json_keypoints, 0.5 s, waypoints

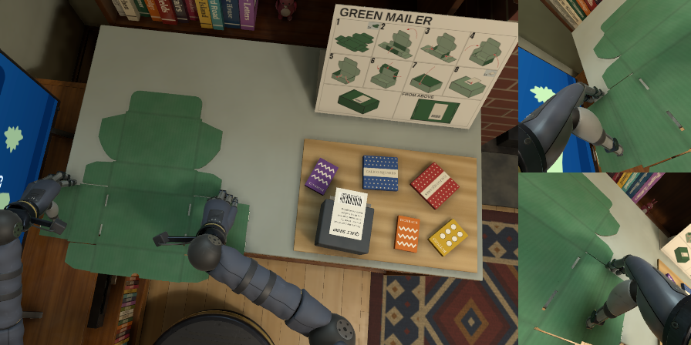R 544 1 179, -9 0 -100, 100 0 -9, 96, tips 15 -12 123, 21 107 124, 3 108 125, -13 107 122, -28 104 102. L 543 391 179, -9 0 -100, -100 -1 9, 96, tips 15 12 123, 21 -106 124, 5 -109 124, -13 -107 122, -28 -104 102. Base. Camera 431 -125 1214, 24 3 -97, 12 -99 0
{"right": {"points": [554.5, 1.1, 298.7, 486.1, 1.5, 184.2, 601.7, 1.0, 174.0], "thumb": [15.0, -12.3, 123.0], "index": [20.7, 106.5, 123.9], "middle": [3.3, 108.3, 124.7], "ring": [-12.5, 106.8, 121.6], "little": [-28.2, 104.4, 102.2]}, "left": {"points": [554.2, 391.0, 298.6, 485.4, 390.4, 184.4, 600.9, 391.1, 173.7], "thumb": [15.1, 12.2, 123.0], "index": [21.1, -106.0, 124.1], "middle": [5.2, -108.6, 124.4], "ring": [-12.5, -106.9, 121.5], "little": [-28.1, -104.4, 102.2]}, "base": [0.0, 0.0, 0.000]}

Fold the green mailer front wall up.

{"right": {"points": [551.4, 10.8, 296.6, 481.3, 11.0, 183.2, 596.7, 10.9, 171.2], "thumb": [14.9, -12.0, 123.1], "index": [21.1, 105.6, 124.3], "middle": [5.4, 103.5, 126.0], "ring": [-12.6, 106.7, 121.6], "little": [-28.2, 104.3, 102.2]}, "left": {"points": [553.0, 401.5, 296.2, 482.7, 401.2, 183.0, 598.0, 401.0, 170.7], "thumb": [15.1, 12.1, 123.1], "index": [21.1, -105.7, 124.2], "middle": [3.2, -102.8, 126.1]}, "base": [0.0, 0.0, 0.001]}
